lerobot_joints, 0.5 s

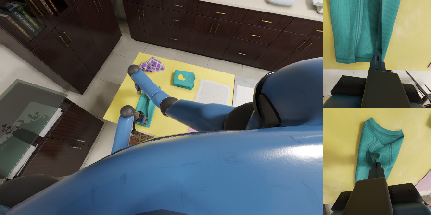R joints -21 33 57 -8 -103 29, 558 -61 876, -14 -20 -97, -13 -97 22, 3. L joints -26 -7 108 15 -96 -4, 348 18 854, -5 -27 -96, -54 -81 25, 3. Torso joints 740. Base. Camera 87 -18 1647, 38 -13 -91, -31 -95 0
{"right_j1.pos": -21.4, "right_j2.pos": 33.3, "right_j3.pos": 57.5, "right_j4.pos": -8.0, "right_j5.pos": -102.7, "right_j6.pos": 29.0, "right_grip.pos": 4, "left_j1.pos": -26.5, "left_j2.pos": -7.0, "left_j3.pos": 108.1, "left_j4.pos": 15.1, "left_j5.pos": -96.4, "left_j6.pos": -4.0, "left_grip.pos": 3, "t1.pos": 739.8, "forward.pos": 0.0, "left.pos": 0.0, "turn_left.pos": 0.0}

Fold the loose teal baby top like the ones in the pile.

{"right_j1.pos": -22.0, "right_j2.pos": 36.7, "right_j3.pos": 47.0, "right_j4.pos": -8.3, "right_j5.pos": -97.0, "right_j6.pos": 23.3, "right_grip.pos": 5, "left_j1.pos": -24.8, "left_j2.pos": -7.1, "left_j3.pos": 106.5, "left_j4.pos": 16.9, "left_j5.pos": -95.2, "left_j6.pos": -5.4, "left_grip.pos": 4, "t1.pos": 739.8, "forward.pos": 0.0, "left.pos": 0.1, "turn_left.pos": 0.0}
